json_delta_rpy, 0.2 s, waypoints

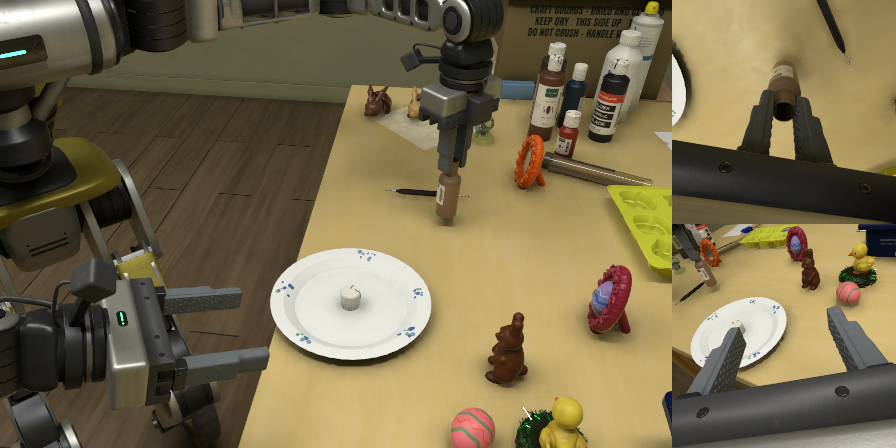R 515 84 142, 21 94 -26, 98 -22 0, 75. L 378 510 113, 0 0 -100, 1 100 0, 18. Camera 879 -76 541, -65 48 -59, 60 80 0

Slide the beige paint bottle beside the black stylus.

{"right": {"position": {"x": 0.1, "y": 0.0, "z": -0.6}, "rotation": {"roll": 0.0, "pitch": -0.1, "yaw": 0.0}}, "left": {"position": {"x": -3.4, "y": 6.8, "z": -21.0}, "rotation": {"roll": 0.1, "pitch": 0.0, "yaw": 0.1}, "grip": 0.00}}
